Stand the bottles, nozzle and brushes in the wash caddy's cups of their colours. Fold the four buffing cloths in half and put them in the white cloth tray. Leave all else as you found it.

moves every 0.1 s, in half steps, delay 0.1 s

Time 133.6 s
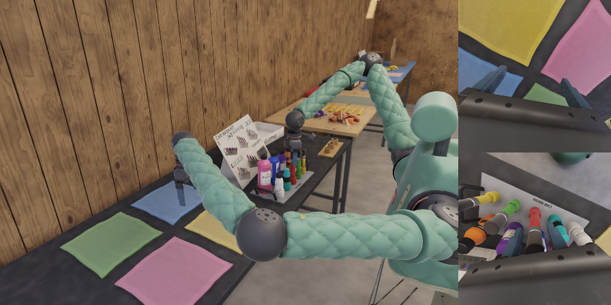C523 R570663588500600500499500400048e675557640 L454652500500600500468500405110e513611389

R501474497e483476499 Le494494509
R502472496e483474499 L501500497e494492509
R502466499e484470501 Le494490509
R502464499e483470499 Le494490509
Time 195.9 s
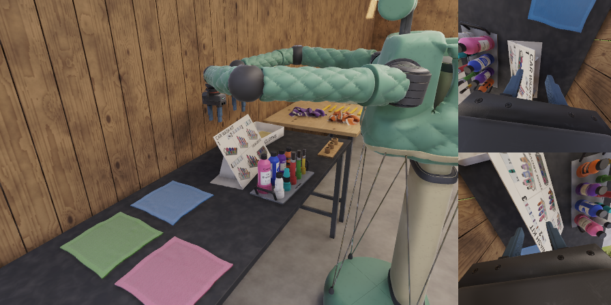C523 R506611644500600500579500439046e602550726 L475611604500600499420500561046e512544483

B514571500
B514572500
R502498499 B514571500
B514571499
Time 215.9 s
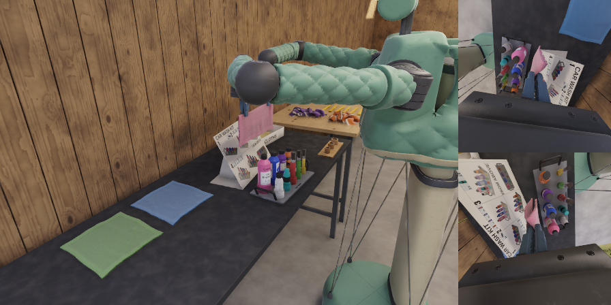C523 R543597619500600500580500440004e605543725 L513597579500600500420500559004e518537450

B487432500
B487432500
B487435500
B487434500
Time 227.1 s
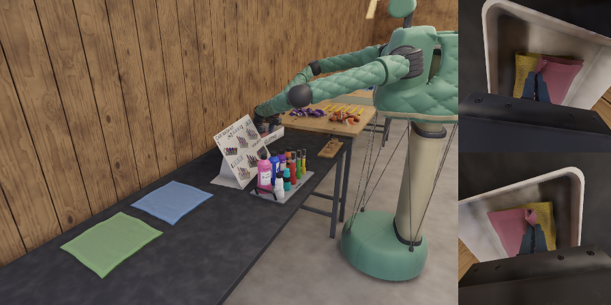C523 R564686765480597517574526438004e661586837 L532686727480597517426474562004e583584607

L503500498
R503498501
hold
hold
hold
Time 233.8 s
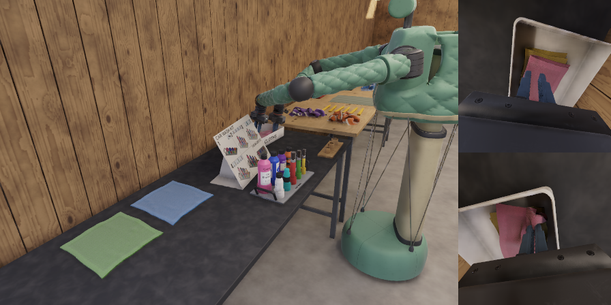C523 R572684763486598511575518437004e664586840 L537669723485598513426480564020e582574601

L503516519494504494500
L503520519494504494500
L506522517494506494500
L505524511493506493500e498520549
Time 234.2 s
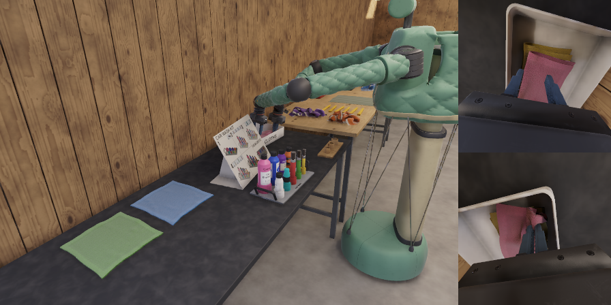C523 R572685763486598511575518437004e664586840 L537673728490599510427486567044e581577607

L504526507493506493500e498518549
L504528502494506494500
L504530500494504494500
L503524498494504494500
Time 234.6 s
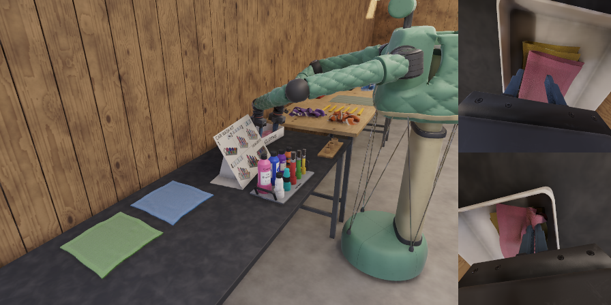C523 R572685763486598511575518437004e664586840 L538680729495600505430493571044e581579613

L503516498495504496500
hold
hold
L501496497
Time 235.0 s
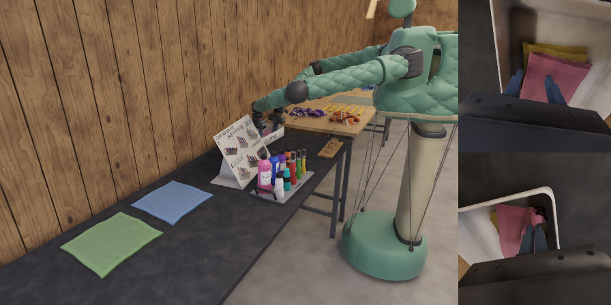C523 R572685763486598511575518437004e664586840 L538683729498600502431497572044e581581616

hold
hold
L502502499
L503506498
L503508498
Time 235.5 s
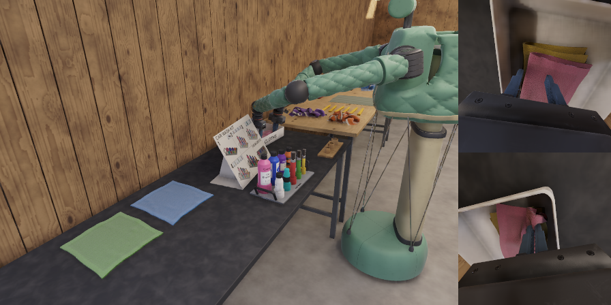C523 R572685763486598511575518437004e664586840 L538683729497600503431496572044e581581616

L503508498
L503510498
L503508498
L503506498
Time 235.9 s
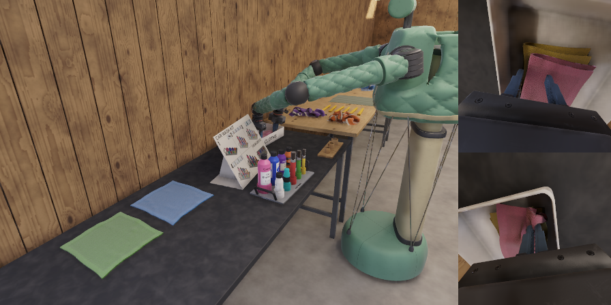C523 R572685763486598511575518437004e664586840 L538686729497600502431496572044e581583616

L502504499
L502504499
L503504501
L503504501
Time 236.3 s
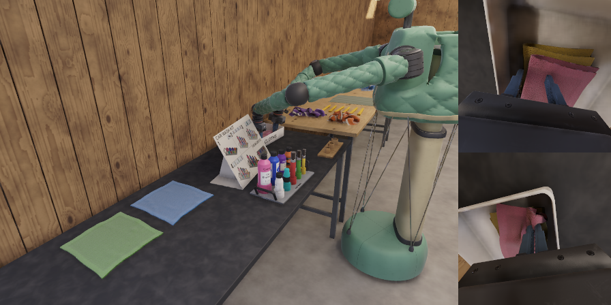C523 R572685763486598511575518437004e664586840 L538687729497600502431496572044e581584617

L502504499
L501504497
L502504499
L502504499
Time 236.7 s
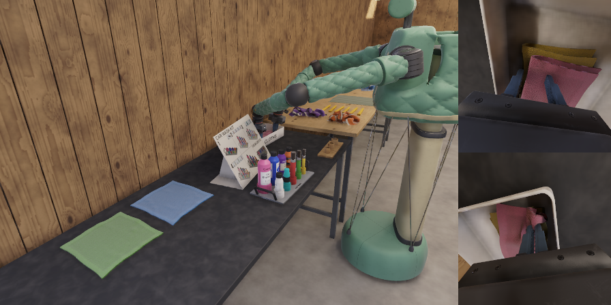C523 R572685763486598511575518437004e664586840 L538689729497600503431496572044e582585617

L503504498
L502496499
hold
hold
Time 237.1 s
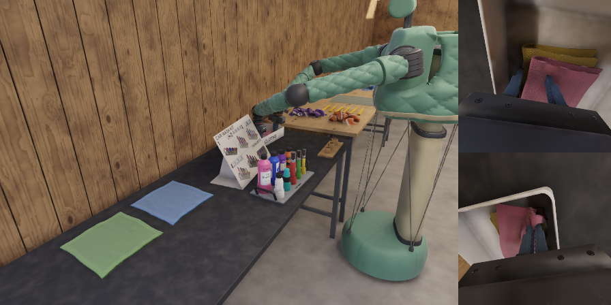C523 R572685763486598511575518437004e664586840 L538689729497600503431496572044e582585617

hold
hold
hold
L503496498495500496500
L502494499490500492492
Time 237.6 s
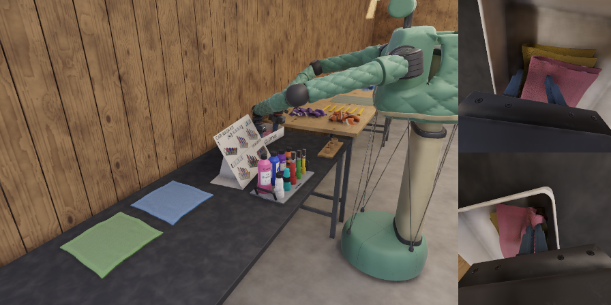C523 R572685763486598511575518437004e664586840 L538689729497600503431496572044e582585617

L499496503
L498496504498500497484
L495498503
L495498503500500500490
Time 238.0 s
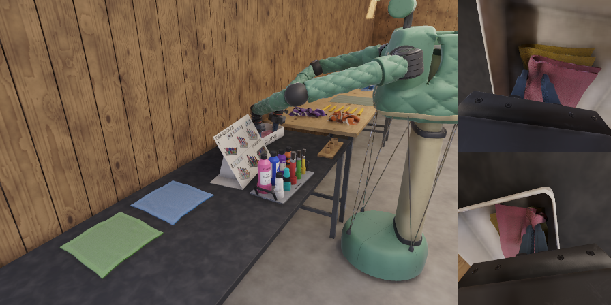C523 R572685763486598511575517437004e664586840 L538689729501600498431502572028e582585621

L496498505500500500490
L496498505
L498498504
hold
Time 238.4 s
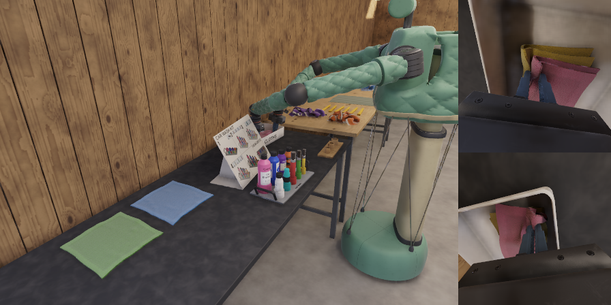C523 R572685763486598511575518437004e664586840 L537689731502600498431503572018e582586623

hold
L501498497500500500503
hold
L502492499
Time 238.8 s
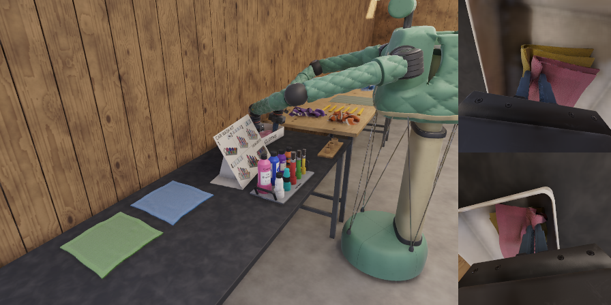C523 R572685763486598511575518437004e664586840 L536689731502600498431503572021e582586623

L502488499501500502496
hold
hold
hold
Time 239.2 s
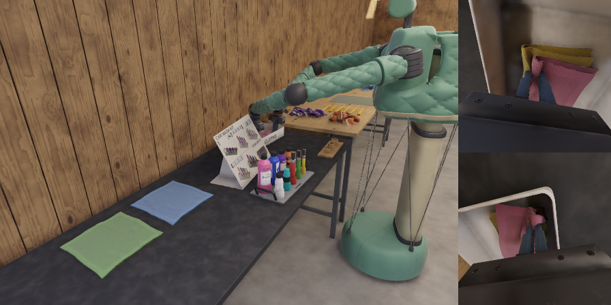C523 R572685763486598511575518437004e664586840 L536688731501600498431502572017e581585622

L502496499500500500491
L502496499500500500491
hold
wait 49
R500494500499504498500 L502492499502500503500
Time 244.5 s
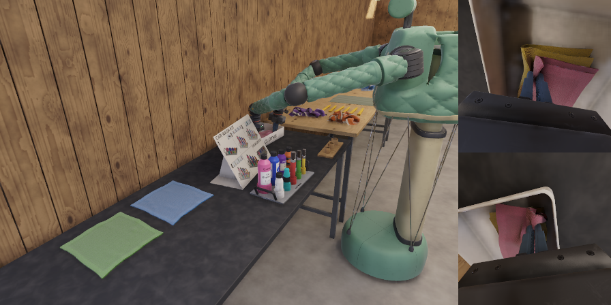C523 R572685763486598511575518437004e664586840 L536688731502600498431502572008e581585622

R498492501498506497500 L499486498503500505500
R495486503498506497500 L496480498506500506500
R493484504498506497500 L497476499507498507500
R493482504496506498500 L496474500507498507500
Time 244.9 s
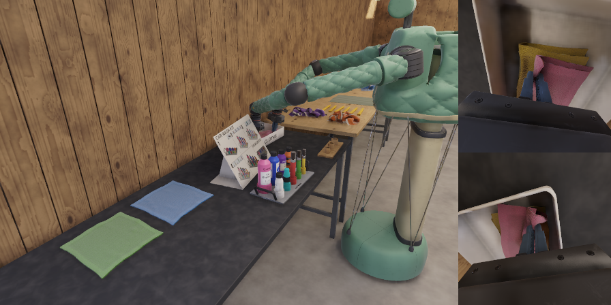C523 R571683764489599510573515434004e664586840 L536685731498600501431498572008e581584620

R492482503496508498500 L496472500509498506500
R492480505498508497500 L497472499509498506500e499496498
R493482504498506497500 L497474499507498507500
R495484503 L497478499
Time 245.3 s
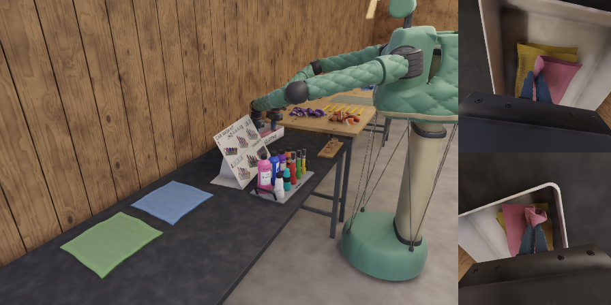C523 R569680765491599509570512430004e664585840 L535680731493600507430490571007e581582616

R497488502500500500500 L497486499502500503500
R498490501
hold
hold
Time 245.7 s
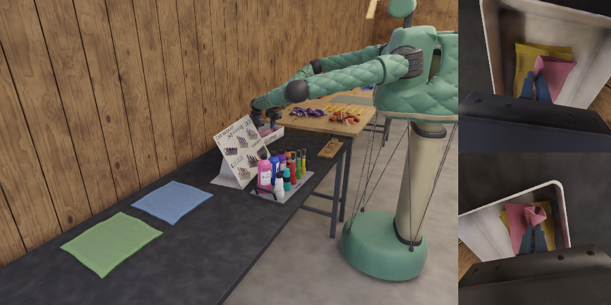C523 R568678765491599508570512430004e664584840 L534678732491599508430488571007e581580615

hold
hold
hold
R502498496
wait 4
R497492502 L497490499502498499500
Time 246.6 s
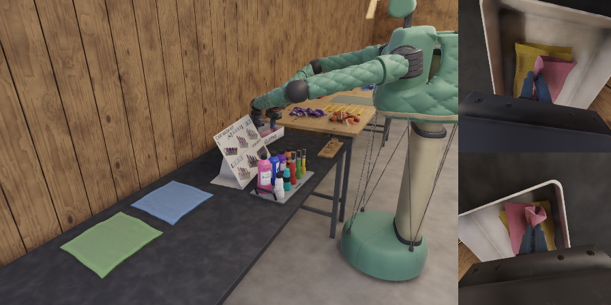C523 R568678765491599508570512430004e664584840 L534678731491599508430488571007e581580615

R492486505501498502500 L494484502
R485478507 L488478503501496502500
R482474509503498501500 L485474507502496503500
R477470512503496501500 L483470506502496503500
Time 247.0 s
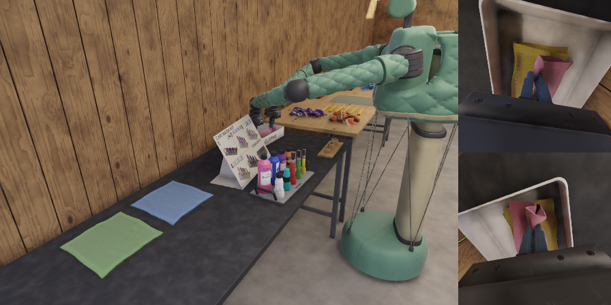C523 R565676766491599509571513431004e663583840 L532675732491599509429487569007e581579615

R477470512502496503500 L483470506501496502500
R478468514502496503500 L483470506501496502500
R480470513e483488487 L483472506503496501500
R479470511501496502500 L483470506504496502500e498498523
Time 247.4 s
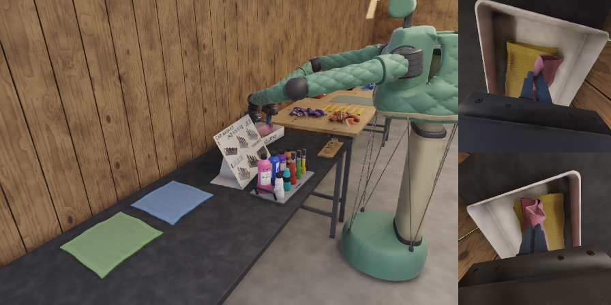C523 R560670769489599510573515433004e662580840 L528670734489599510427486567007e580577616

R479470511 L483470506502496503500
R480470513503496501500 L484468508502496503500
R481470512504496502500 L486470509
R483470511 L486470509501498502500
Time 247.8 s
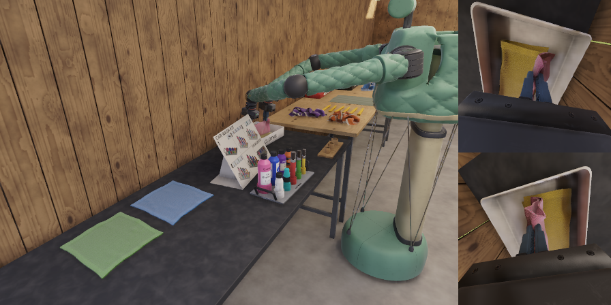C523 R556665772488599511574516435004e661576840 L524664736488599511425483565007e580574617

R483468511 L486468509501498502500
R484468512501498502500 L486468509501498502500
R484468512502498503500 L485468510502498503500
R486468511 L486466511
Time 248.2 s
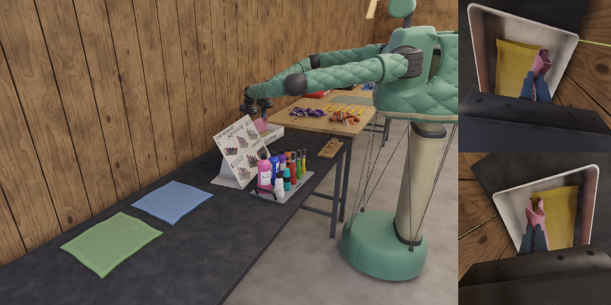C523 R552659775486598512575518436004e661574840 L521659738487598512425482564007e580572618

R488466510 L486466511e498494534
R486466511503500501500 L486466511501500502500
R484468512504500502500 L486470511502500503500
R481472515e483490485 L484472515
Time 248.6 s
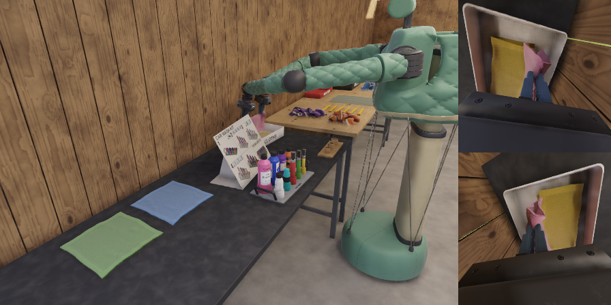C523 R548652778485598513575520436004e660571840 L517652741485598513425480563007e579569621

R480478517502500503500 L480476517
R478484518 L477484519503500501500
R477490519 L475490520
R473494522501500502500 L475496520502500503500
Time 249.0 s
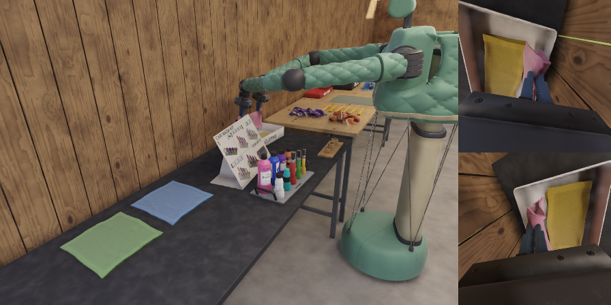C523 R544649781484598514574521437004e659568839 L512649745484598514425479563007e579568625

R475498520 L478496521
R480498517 L481498515
R488498510501500502500 L486496511
R494496506
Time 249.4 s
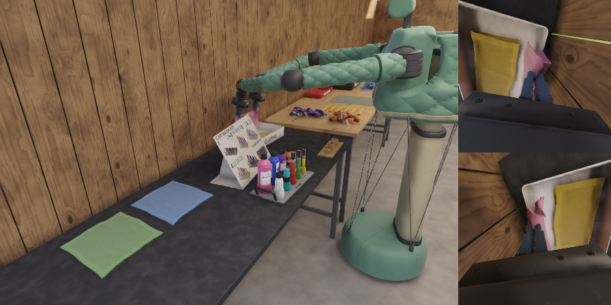C523 R539649786483598514574522437004e658569838 L507649749483598514425478563007e579569631

L500496500
hold
hold
hold
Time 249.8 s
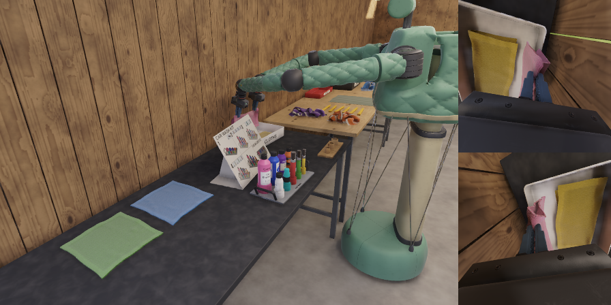C523 R538649786483597514574522437004e658569838 L507649750483597515425478563007e579569632

hold
hold
L501496494
hold
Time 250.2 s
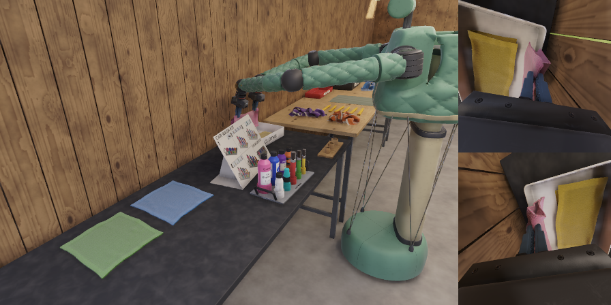C523 R538649786483597514574522437004e658569838 L507649750483597515425478563007e579569633

hold
L502496499
hold
hold
